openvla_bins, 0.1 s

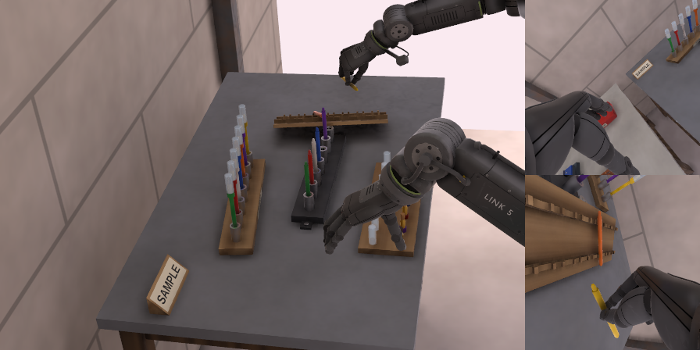R 220 -235 2194, -6 55 84, -96 19 -20, 0, tips 13 30 105, 14 46 106, 6 37 57, -8 35 51, -18 34 46. L 152 98 1283, 9 82 56, 97 5 -23, 81, tips 13 10 103, 18 -89 104, 3 -90 105, -11 -90 102, -24 -88 86. Base. Camera 1929, -9 -82 -56

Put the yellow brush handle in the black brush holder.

126 125 122 114 134 132 0 128 128 128 128 128 128 128 128 128 128 128 128 128 128 128 128 128 128 128 128 128 255 128 128 128 128 128 128 128 128 128 128 128 128 128 128 128 128 128 128
